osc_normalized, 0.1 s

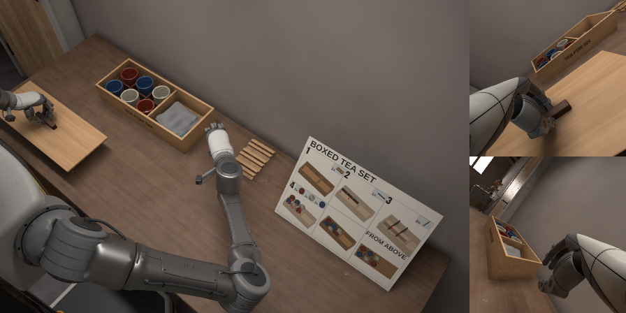R 635 -97 148, 37 45 -81, 52 62 58, 30, tips 15 28 134, 25 74 135, 6 74 135, -11 74 132. L 367 469 106, 2 -1 -100, -100 2 -2, 12, tips 17 -38 133, 25 -66 135, 7 -67 134, -11 -66 132. Base. Camera 32 -694 1300, 43 36 -83, 62 -78 -2

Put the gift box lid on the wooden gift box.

[0.000, 0.000, 0.000, 0.000, 0.000, 0.000, 0.43, 0.000, 0.000, 0.000, 0.000, 0.000, 0.000, 0.000, 0.000, 0.000, 0.000, 0.000, 0.000, 0.049, -0.034, 0.042, 0.000, 0.000, 0.000, 1.00, 0.000, 0.000, 0.000, 0.000, 0.000, 0.000, 0.000, 0.000, 0.000, 0.000, 0.000, 0.000, 0.000, 0.000, 0.000]
